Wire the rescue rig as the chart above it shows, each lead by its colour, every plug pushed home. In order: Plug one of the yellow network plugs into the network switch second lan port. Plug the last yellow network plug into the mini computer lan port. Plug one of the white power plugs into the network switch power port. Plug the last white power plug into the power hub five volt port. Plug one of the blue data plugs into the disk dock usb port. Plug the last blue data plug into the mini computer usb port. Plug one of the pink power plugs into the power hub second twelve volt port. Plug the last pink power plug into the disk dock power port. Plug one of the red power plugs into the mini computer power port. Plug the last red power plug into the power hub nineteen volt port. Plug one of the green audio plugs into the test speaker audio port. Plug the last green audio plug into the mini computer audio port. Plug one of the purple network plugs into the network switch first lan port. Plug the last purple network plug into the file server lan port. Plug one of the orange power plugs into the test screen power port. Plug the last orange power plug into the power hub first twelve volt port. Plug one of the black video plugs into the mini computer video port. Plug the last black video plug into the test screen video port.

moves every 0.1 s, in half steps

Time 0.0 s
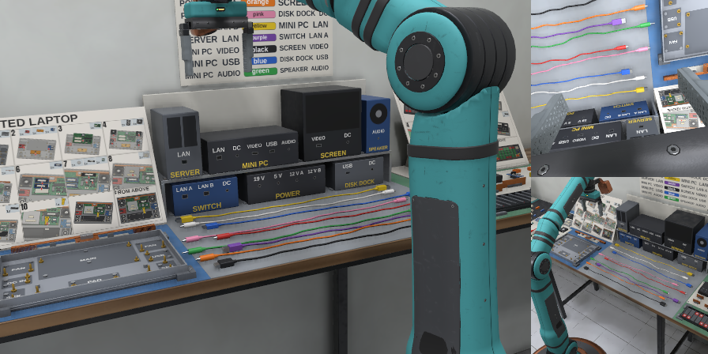C514 R476513519500600500410500456110

R502498499500500500460
R505504502503500501460
R510516509508500503460
R522538521516498508460
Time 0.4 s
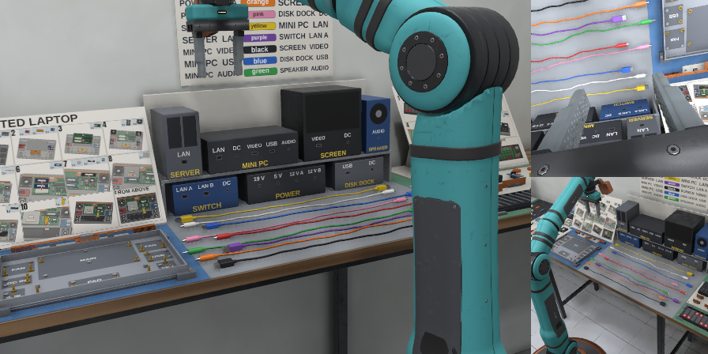C514 R477515520499600502410500456053

R535560538525498514464
R546580550533498517500
R551592557540498518500
R553598561542498518500
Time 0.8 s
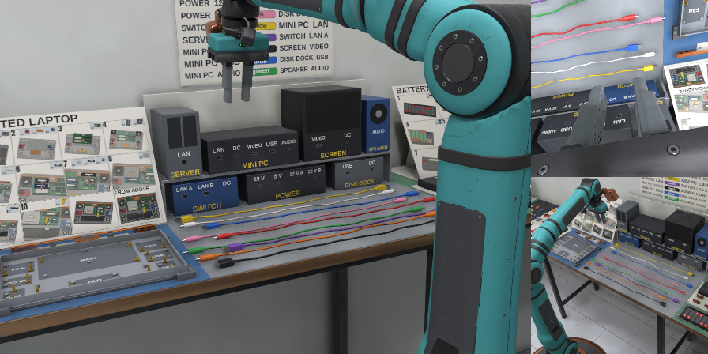C514 R484530529489597522411500455028

R553600561542498519500
R553600561541496520500
R553598561541496520500
R552598559541498520500
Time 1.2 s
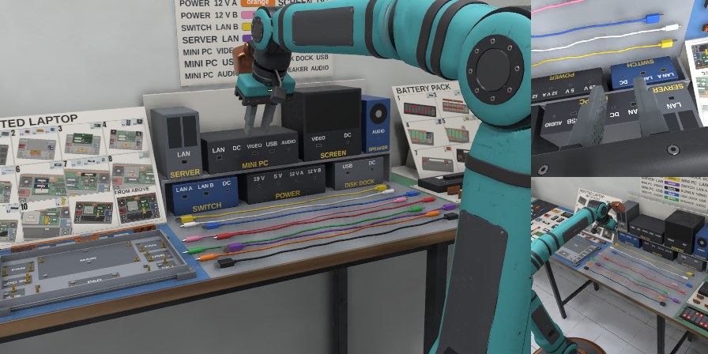C514 R493548541476587543412499453028

R552598559541498520500
R551596557541498520500
R550590553538498519500
R542574544532500515500
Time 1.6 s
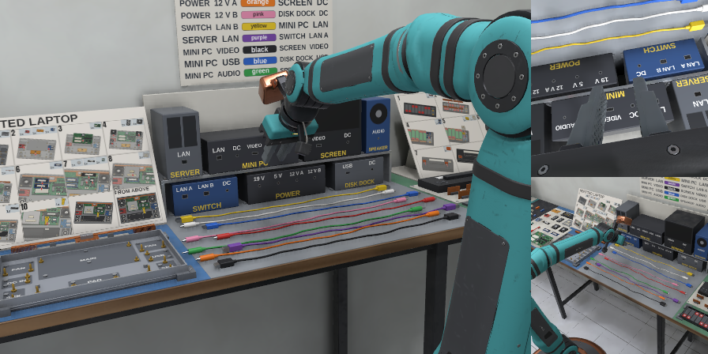C514 R502565551465571561413499452028

R533554532523500510500
R520532518515500505500
hold
hold
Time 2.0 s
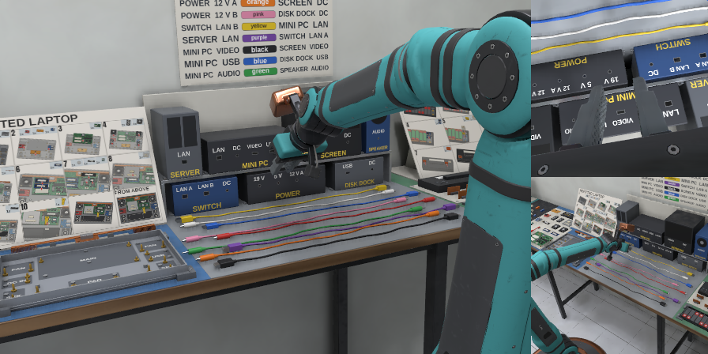C514 R505571554463564567413501451028

R502498499
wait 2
R495498498500498500500
R488500496501492502500
R472502496500482500500
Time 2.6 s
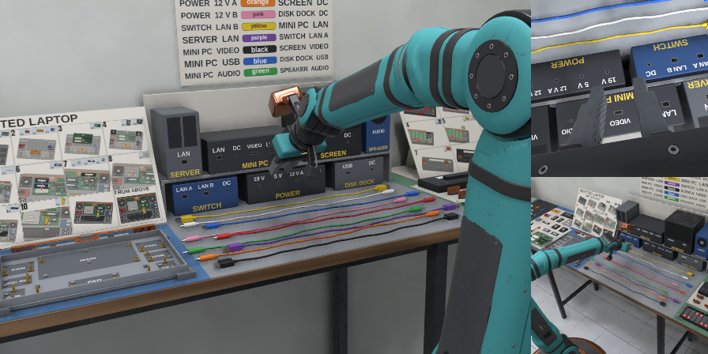C514 R504571554461564566414500449028

R458506498502472499500
R445508497502464499500
R438512495502460499500
R435510494502456499500
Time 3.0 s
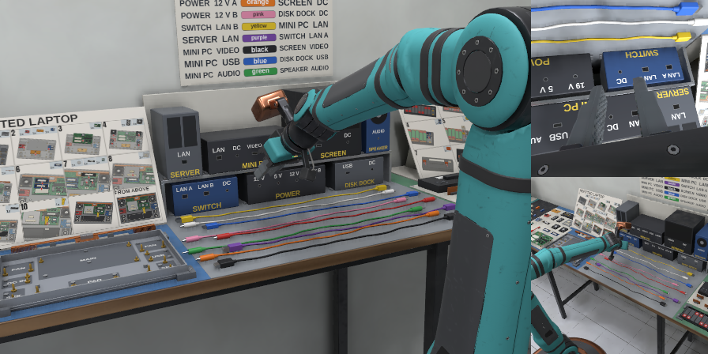C514 R494573554449564557427502432028

R433510495502454499500
R431510496503454501500
R432510493503456501500
R432510493503456501500
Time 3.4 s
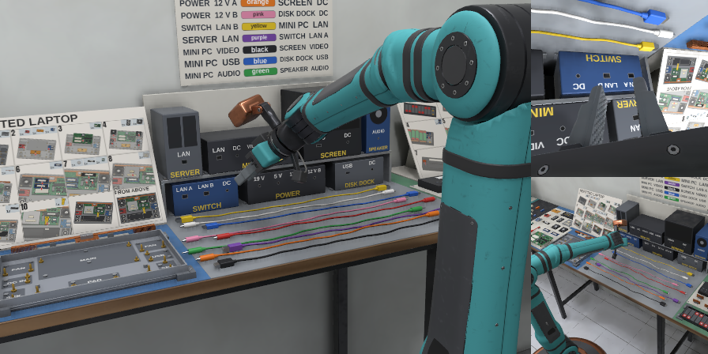C514 R482575553435564542448503415028

R432510493502456499500
R433512495502454499500
R433512495502454499500
R436512496503456501500
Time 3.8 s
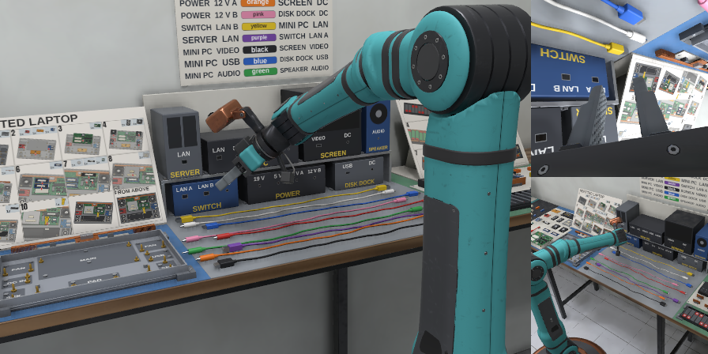C514 R469578552427564523474505404028

R435514499501456502500
R438522508501456502500
R441534520501458502500
R447544535503460501500
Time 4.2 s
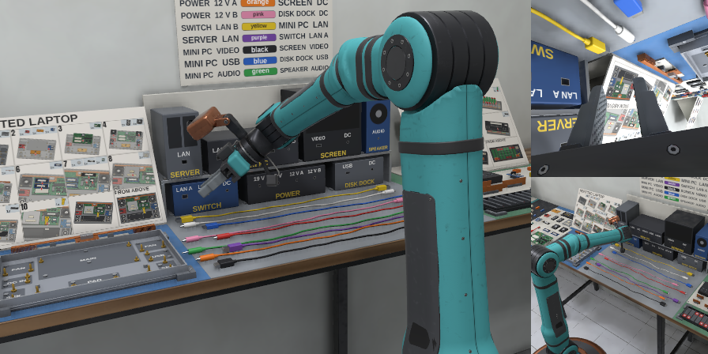C514 R458583554423563504500506400028

R452554546503464501500
R462550544501470502500
R471540535501478502500
R484522519500486500500
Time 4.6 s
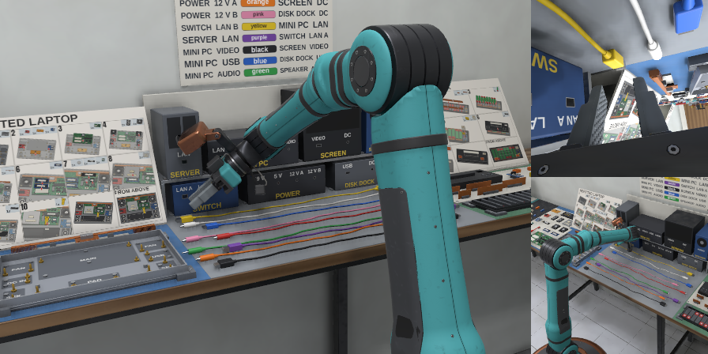C514 R451591562423563491518507402028

hold
R498500501500498500500
hold
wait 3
R501496497
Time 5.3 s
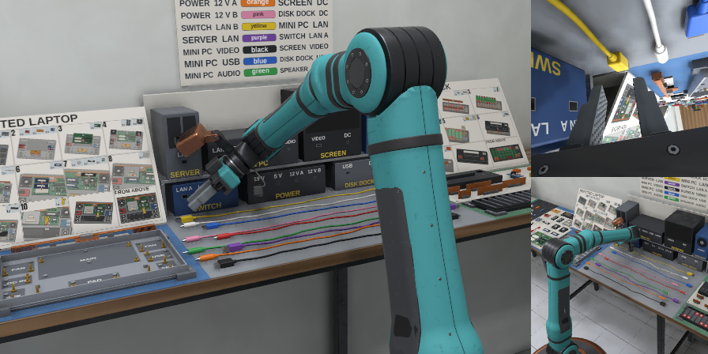C514 R451592562423563489519507402028

R503494497
hold
R501496497
hold
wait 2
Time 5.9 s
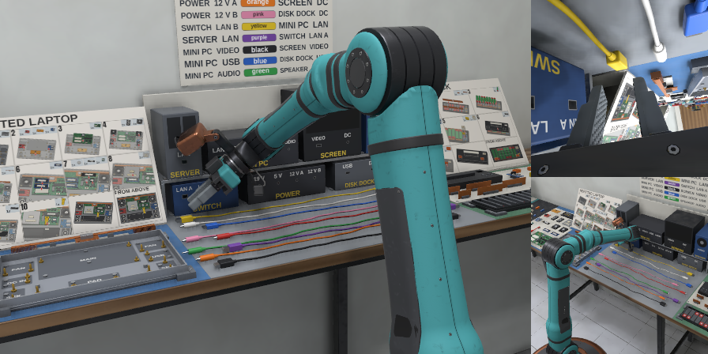C514 R451592562423563489519507402028

R499504498500498504500
R497512497499496509500
R492522497497494514500
R488528496497494514500
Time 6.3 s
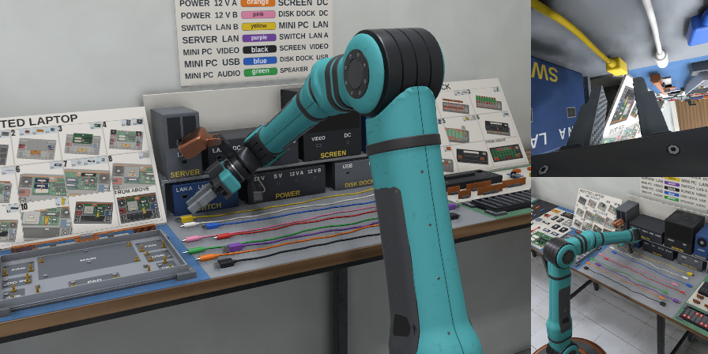C514 R450595562420558487521507403028

R488530496497496510500
R490526497
R493516499
hold
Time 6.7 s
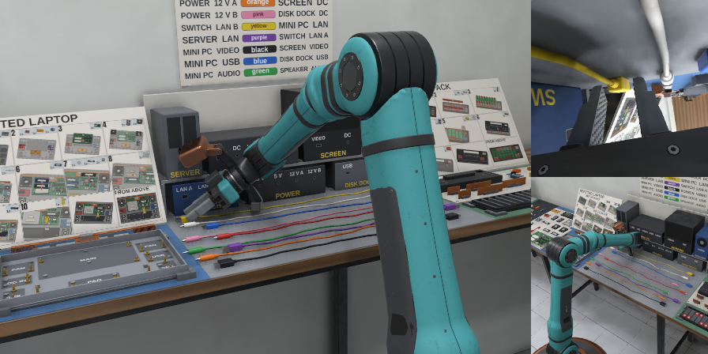C514 R448599562418556485522507403028

R499500498
R501498497500500500472
hold
hold
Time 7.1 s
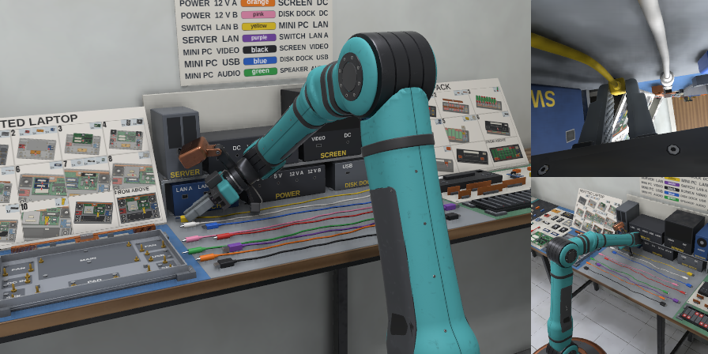C514 R448599562418556485522507403014

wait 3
R503486490500506500500
R508470482500512500500
R515442464500522500500
R521424450500532500500
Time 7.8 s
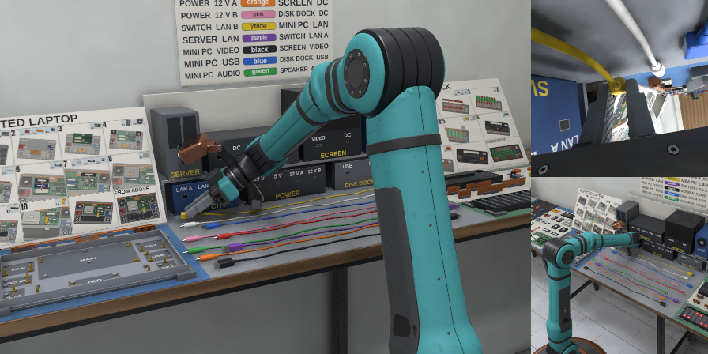C514 R449595559417556490516507402014

R526418446498538501500
R527428450498542501500
R530450462498544501500
R532470472498546501500
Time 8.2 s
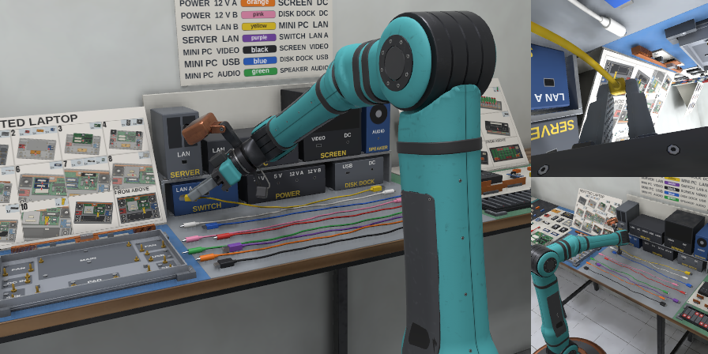C514 R454583551417555510491505401014

R534484477498548501500
R534492482498548501500
R534494484500548500500
R533494486500546500500
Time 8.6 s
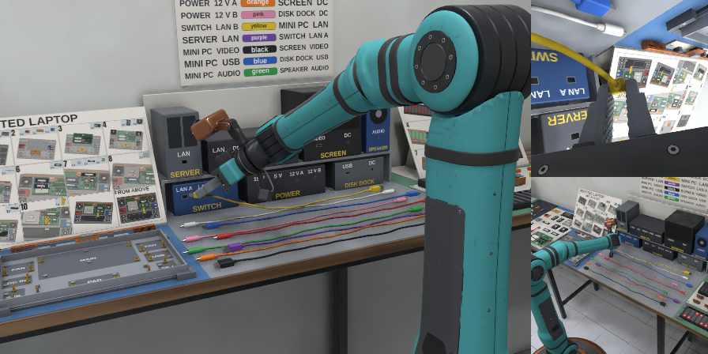C514 R460581548423555533463504407014

R536494492500546500500
R533494497498546501500
R532498504498548501500
R531498511498546501500
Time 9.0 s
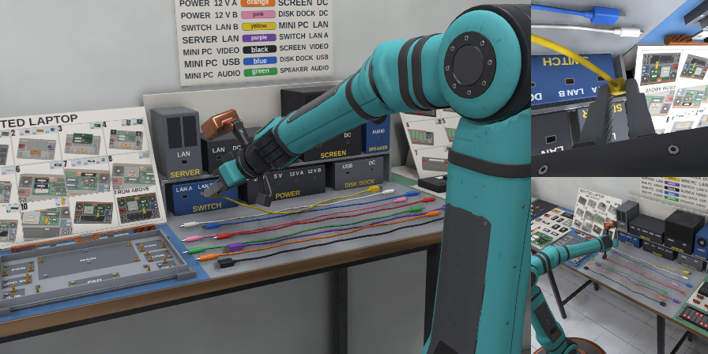C514 R466580547436555553438502422014

R524500516500540500500
R517500521500534500500
R511502521500530500500
R506504526499526503500
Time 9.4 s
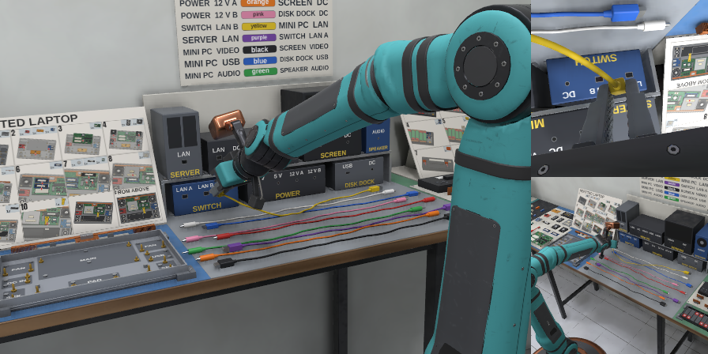C514 R469581551449556566422502438014

R498506531499524503500
R492508538500522500500
R487512542500520500500
R485512547501520502500
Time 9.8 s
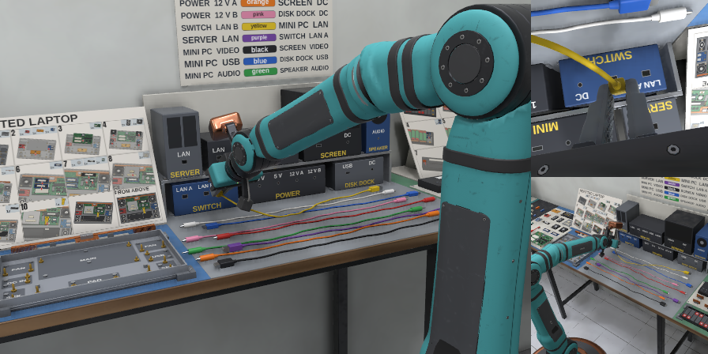C514 R468583557458556572414501449014

R478520558501520502500
R474526569501520502500
R476528564500516500500
R485520547
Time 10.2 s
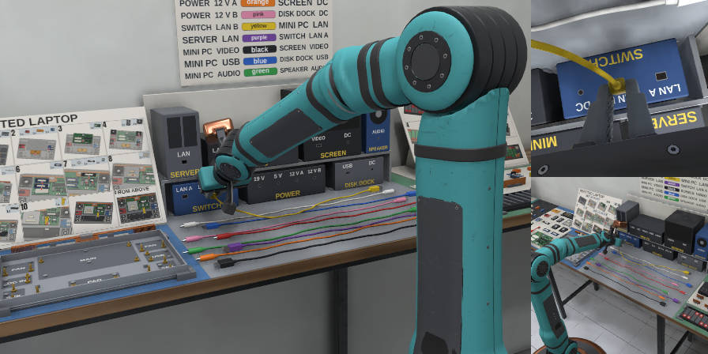C514 R463588568466556576409500459014

R492508523
hold
hold
hold
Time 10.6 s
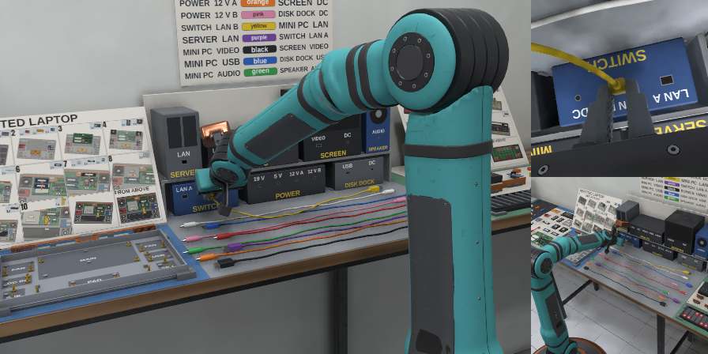C514 R462589571467556577408500461014

R502498499
R504500500
hold
R503500503
R499498507
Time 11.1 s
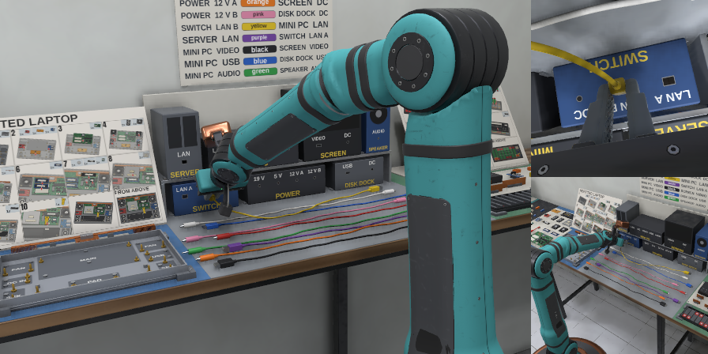C514 R462589572467556577408500461014

R496498510
R495496513
R496496512
R497496514
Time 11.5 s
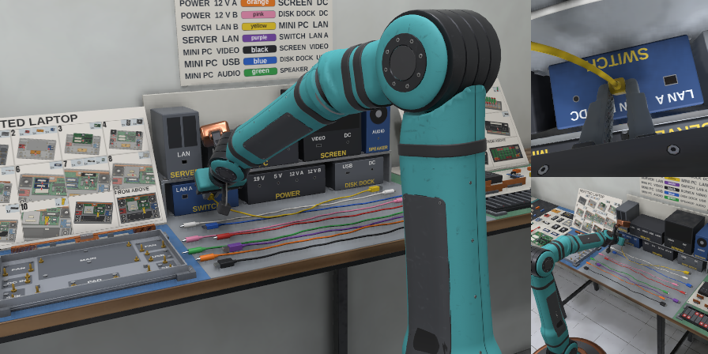C514 R461589574467556576408500461014

R495496513
R495496515
R493496516503500501500
R493496516
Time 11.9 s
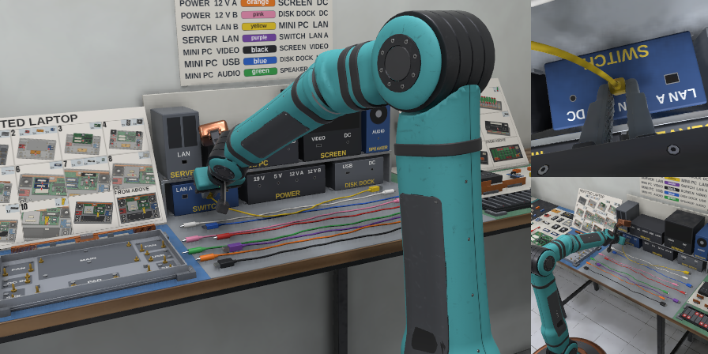C514 R460589576468556576408500461014

R495496515503500503500
hold
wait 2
R497496510
hold
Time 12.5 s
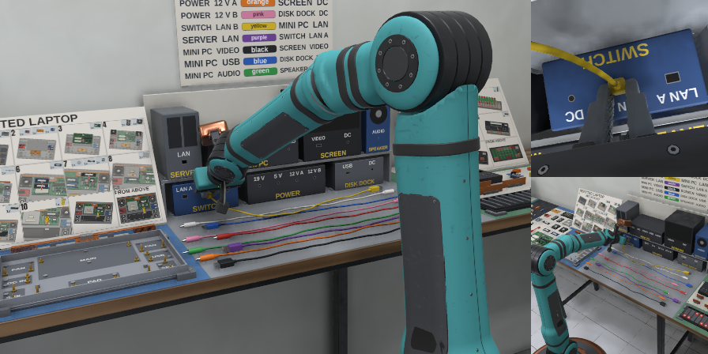C514 R460589577467555577408500461014

hold
hold
R500496504
R502496499500500500500
R503498497
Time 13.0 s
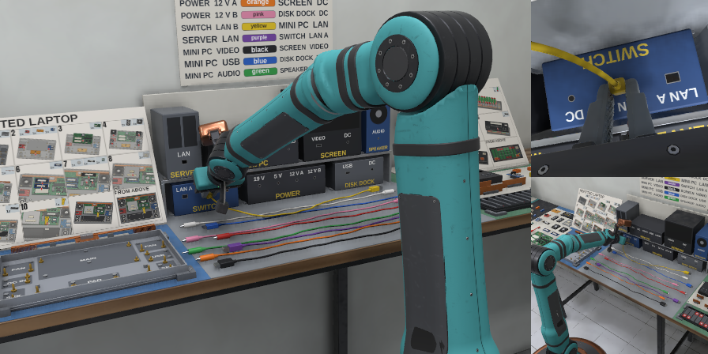C514 R460589577467555577408500461014

hold
hold
R501498497500500500510
R501498497500500500509
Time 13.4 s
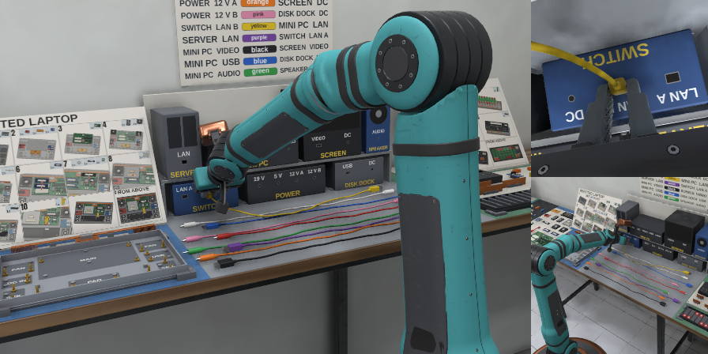C514 R460589577467555576408500461024

R501496497
hold
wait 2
R505488487
R513478473
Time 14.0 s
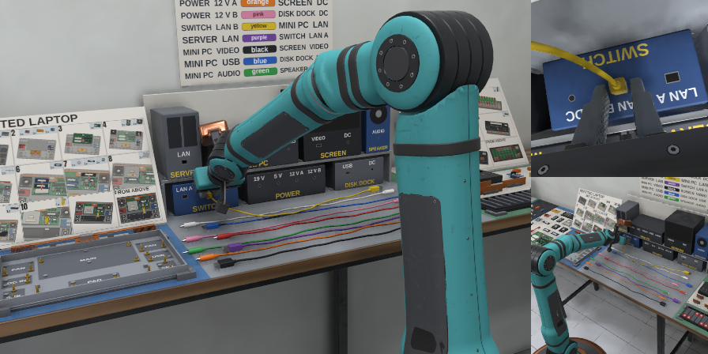C514 R460589576467555576408500460023

R528458447500502500500
R545444430500506500500
R577448434500518500500
R606466453497530499500
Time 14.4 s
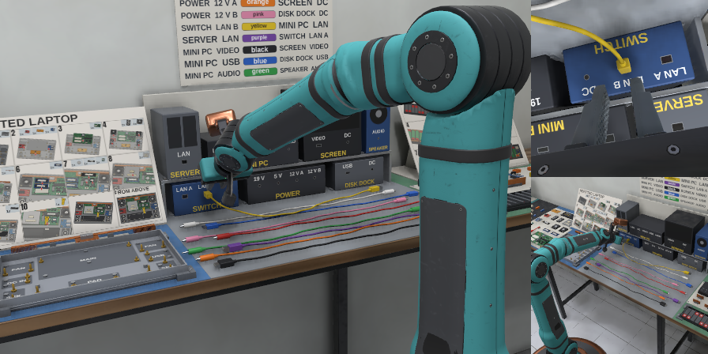C514 R468581566470555578407500464023

R628488480497540499500
R637498496497544499500
R638502511497548499500
R638502520496548500500
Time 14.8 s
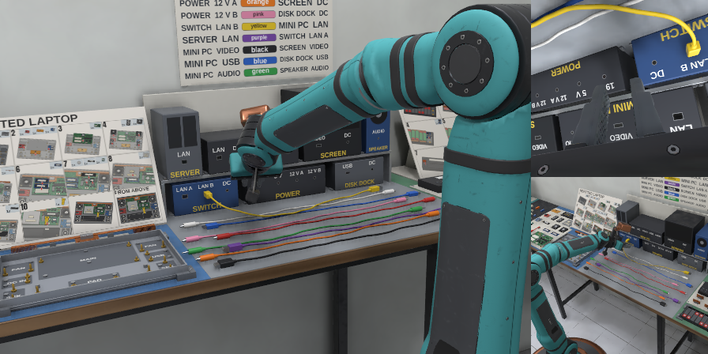C514 R491580564490557582401499489023

R635500529496548500500
R636500537497548499500
R634498549497550499500
R634498558497550499500
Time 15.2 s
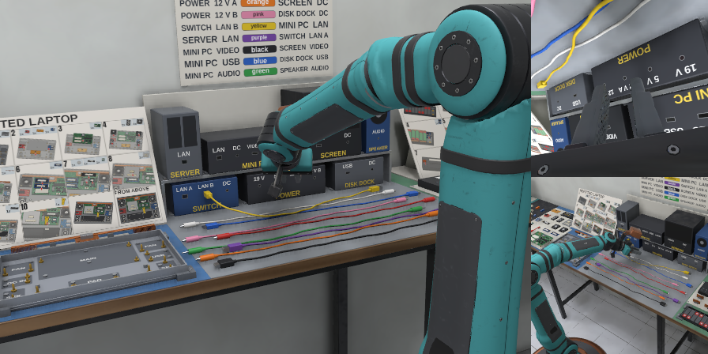C514 R515580571514559580402499517023

R632496563497550499500
R631496561497548499500
R629496562497548499500
R629496562498548501500
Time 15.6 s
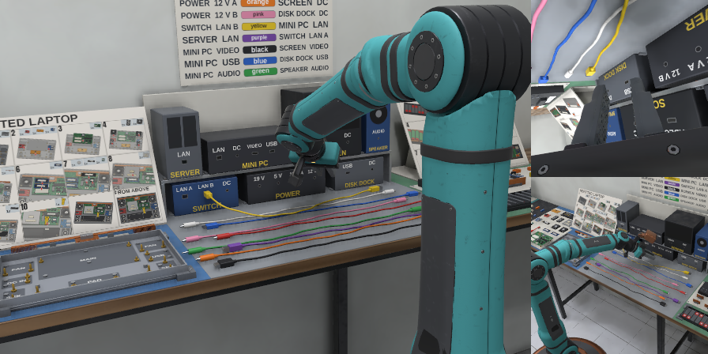C514 R537580582536560571411499545023

R629498562498548501500
R625500563498548501500
R610512569498546501500
R588530579498542501500
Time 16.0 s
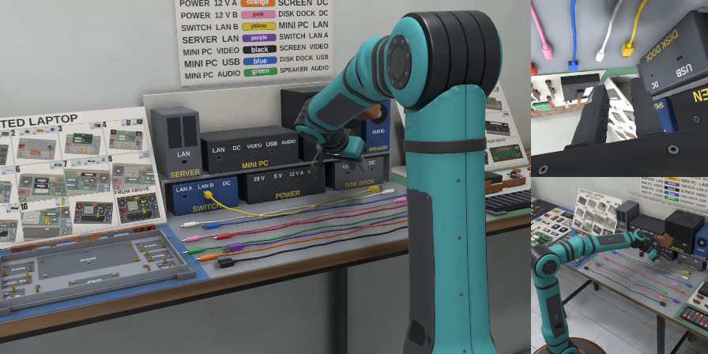C514 R559580594553562557427499569023

R558548584497534499500
R534556583499526498500
R516550567499518498500
R508536546500512500500
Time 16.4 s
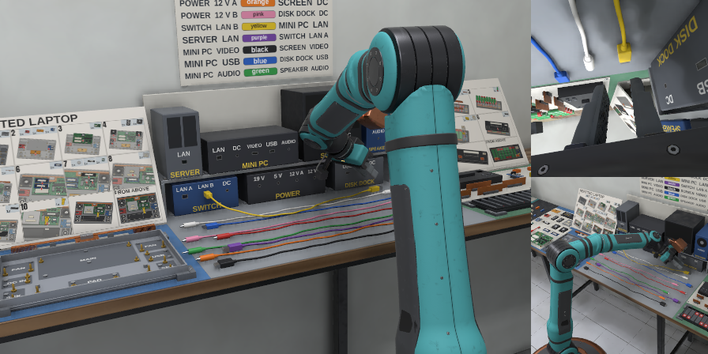C514 R567590609563563546441500580023

R503516523
hold
hold
hold
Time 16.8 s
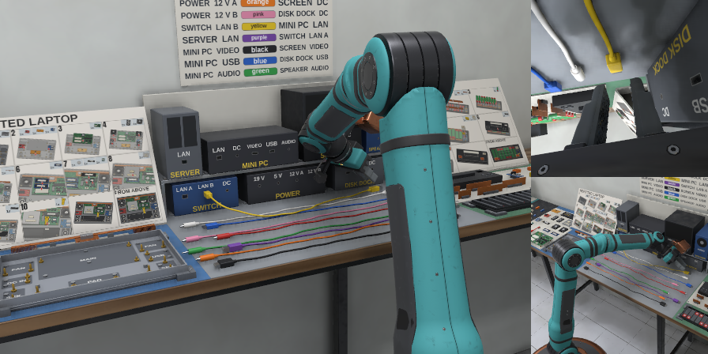C514 R568592612564563544443500582023

hold
hold
hold
R497496497
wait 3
R502504499503500497500
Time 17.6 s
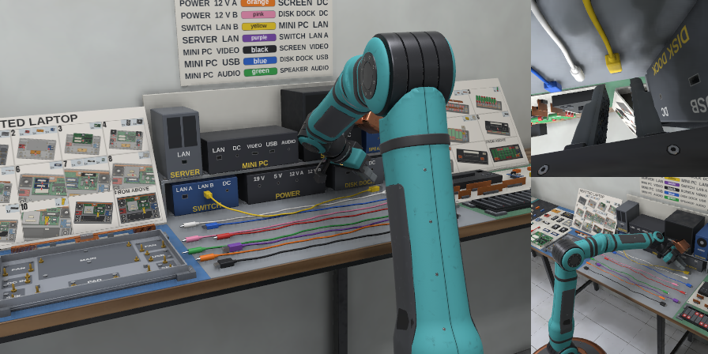C514 R567592612564563544443500582023

R506512500505500491500
R511522500508498488500
R513528501508498488500
R512528502507498491500
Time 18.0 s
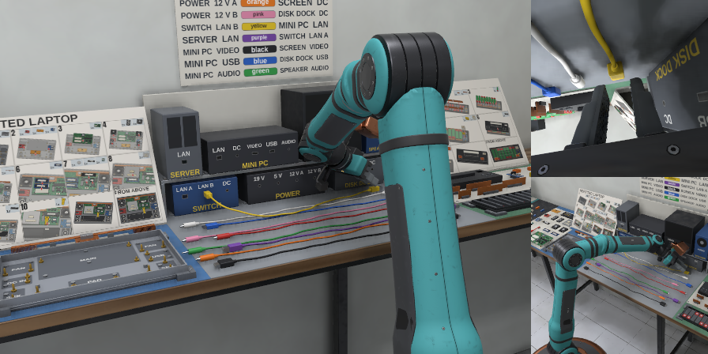C514 R569596612567558547442500582023

R510526503
R505516502
R502506499
hold
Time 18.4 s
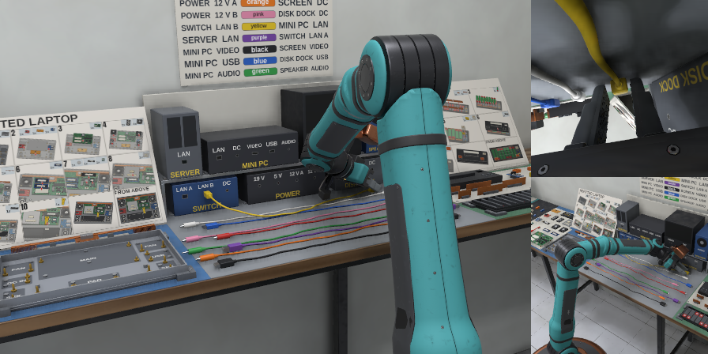C514 R570600613568555548442500581023

R498496496500500500477
hold
hold
hold
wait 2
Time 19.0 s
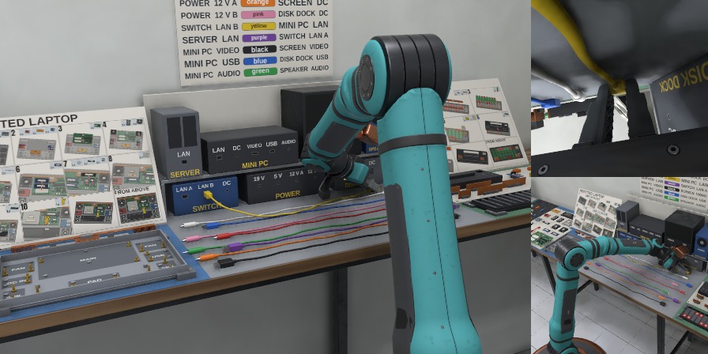C514 R570600613568555548442500581014

R503486490
R508472482500498500500
R514446464500494500500
R515424451500490500500
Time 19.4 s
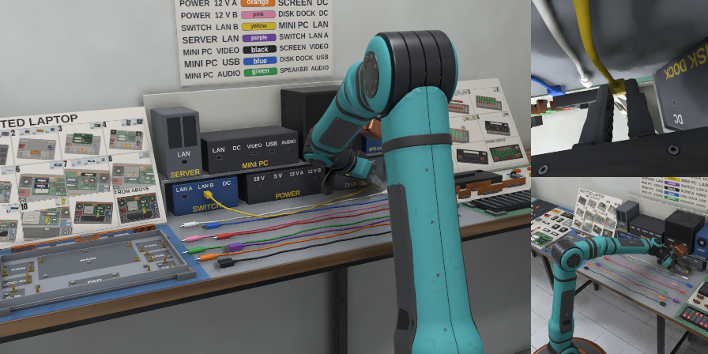C514 R572594609567555550440500580014

R504412436501484502500
R486412428501476502500
R451428427500468500500
R417448428502460499500
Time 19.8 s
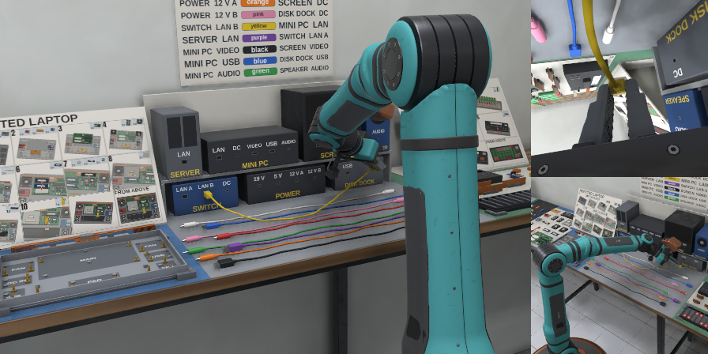C514 R568580597558556559428500570014

R394462431500456500500
R388468431500454500500
R388468431500454500500
R387470434501454502500
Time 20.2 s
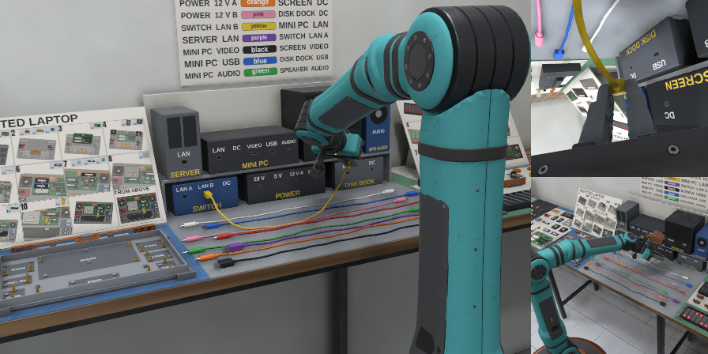C514 R548575585540555573412501548014

R383470435501454502500
R383472440499454503500
R380474445498454501500
R378476450498454501500
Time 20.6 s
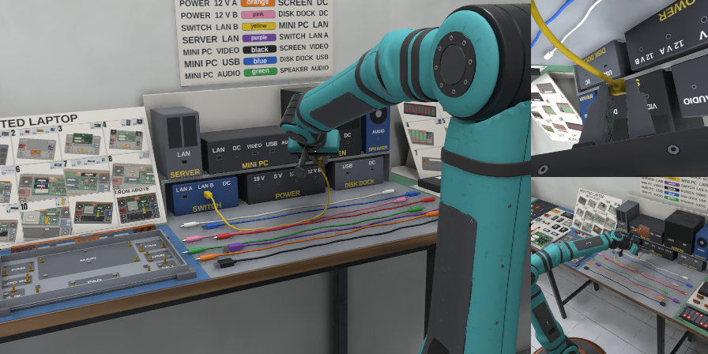C514 R528570574519555581402501522014

R374478456501454502500
R369482460501454502500
R368482463501454502500
R367482466499454503500
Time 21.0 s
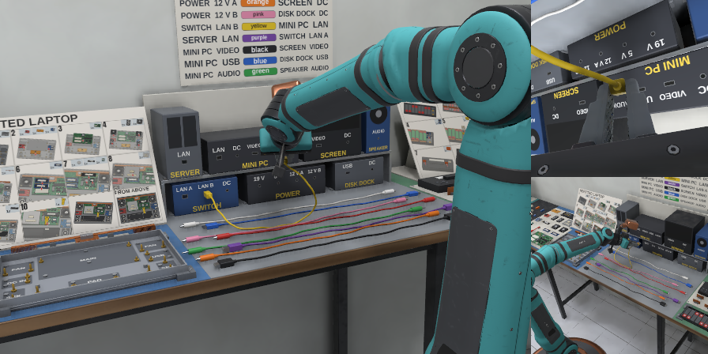C514 R505567567496555583400501494014

R368482467499454503500
R370484473499454503500
R379492493500460500500
R392500520500466500500
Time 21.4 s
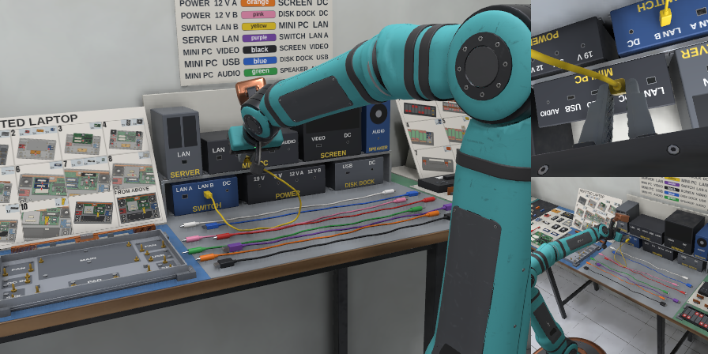C514 R483565563474555579405501469014

R416508549501478502500
R441514563499486503500
R464512560
R478510546
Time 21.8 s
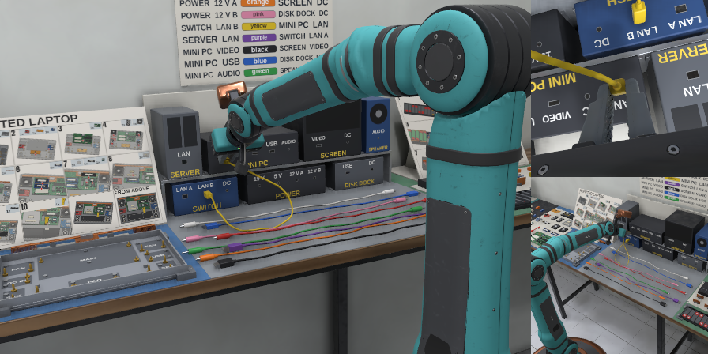C514 R472567573467556576408500461014

R489502526
hold
hold
hold
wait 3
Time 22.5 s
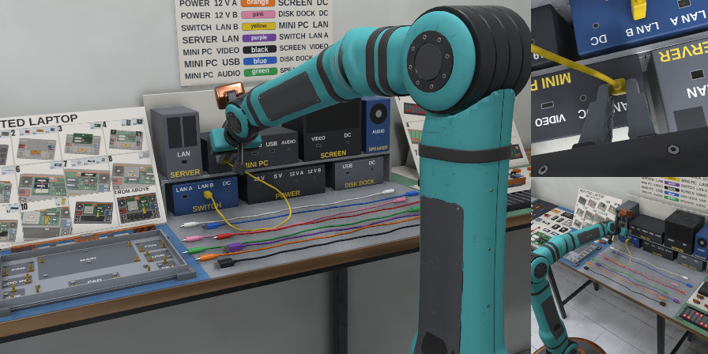C514 R471567575467556576408500461014

R504498498
hold
hold
hold
R501498502
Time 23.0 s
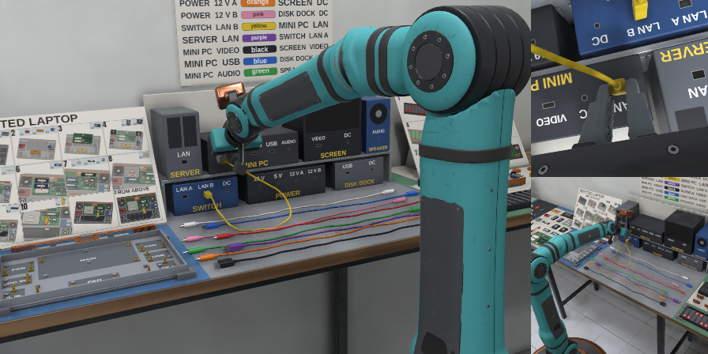C514 R471567575467556576408500461014

R499498507
R497498510
R496498512
R496498512
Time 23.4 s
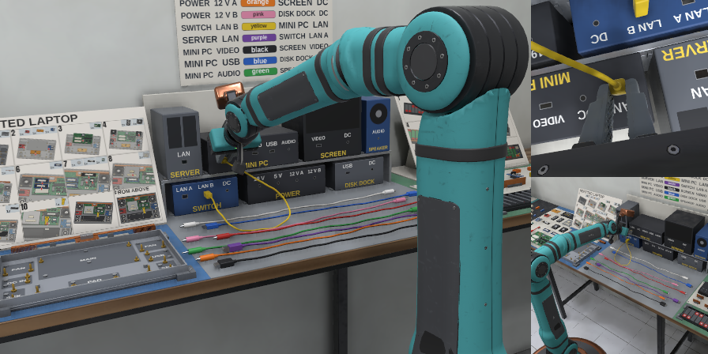C514 R471568578467556576408500461014

R495498513
R495498513
R493498516502500499500
R493498516503500501500
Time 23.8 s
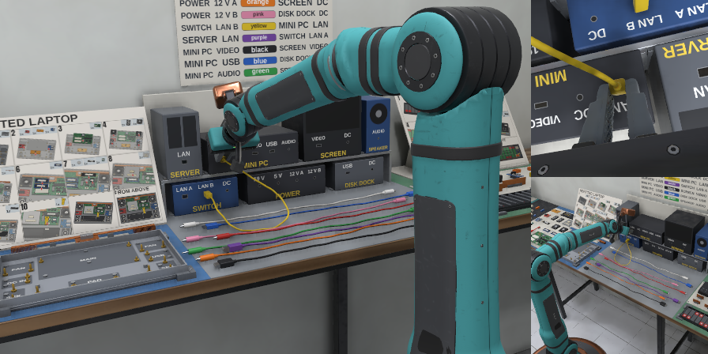C514 R470567579468556576408500461014

R493498516
R493498516505500502500
hold
hold
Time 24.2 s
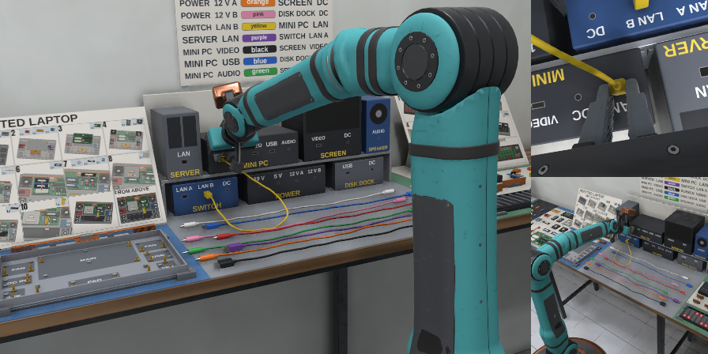C514 R469567580468555577408500461014

R497498508503500501500
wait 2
R496498510
R496498512
hold
R496498510
R500498504503500501500
R501498497500500500500
